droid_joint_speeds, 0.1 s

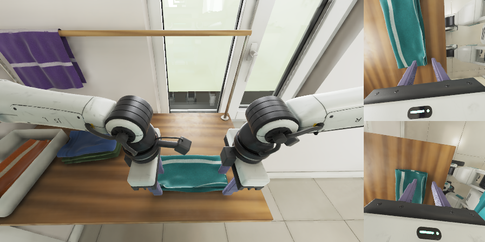R joints 112 41 -113 131 -86 70 -4, 339 -129 62, 6 6 -100, -100 -1 -6, 50. L joints 99 31 -98 126 -90 80 6, 338 69 63, 6 -6 -100, -100 -2 -6, 50. Torso joints 273. Base. Head 0 42. Camera 154 0 468, 74 0 -67, 0 -100 0

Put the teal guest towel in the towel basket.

[-0.13, -0.03, -0.07, -0.08, -0.15, -0.07, -0.02, 0.61, -0.11, -0.01, -0.09, -0.11, -0.14, -0.07, -0.09, 0.61, 0.000, 0.000, 0.000, 0.00, 0.00, 0.00]
